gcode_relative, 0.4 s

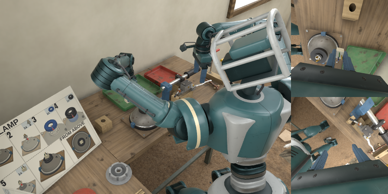R 329 10 266, 0 0 -100, 98 -18 0, 78. L 441 323 134, 1 0 -100, 95 33 1, 22. Base. Camera -504 552 874, 75 -26 -61, -32 -95 0

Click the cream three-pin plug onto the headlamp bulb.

T2 G91 G1 X-44.2 Y-58.9 Z12.5 A0.3 B0.4 C3.8 S0.3
